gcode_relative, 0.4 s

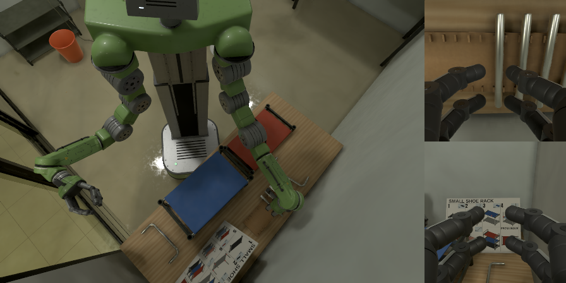R 514 -356 396, 70 71 -1, 71 -70 0, 20, tips 18 -18 147, 18 18 147, -18 18 147, -18 -18 147. L 567 399 83, 0 0 -100, -61 80 0, 20, tips 18 18 147, 18 -18 146, -18 -18 147, -18 18 146. Base. Camera 639 39 1303, -34 7 -94, 12 99 3

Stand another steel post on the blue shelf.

T1 G91 G1 X-1.4 Y-0.4 Z0.6 A0.0 B0.0 C0.0 S20.4
T2 G91 G1 X-2.0 Y0.7 Z-8.0 A0.0 B0.0 C0.0 S20.0
M100 (base) 0.3 0.2 0.0
